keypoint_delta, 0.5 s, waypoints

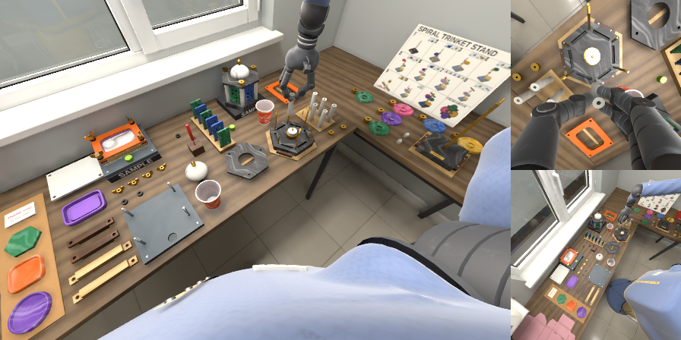R 148 466 669, -6 100 1, -100 -6 3, 6, tips 0 -15 176, 15 11 177, -15 17 178. Base. Camera 648, 0 83 56, 100 0 0

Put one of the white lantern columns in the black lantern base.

R500507500492499499505500499t500508497i500493497m500491497
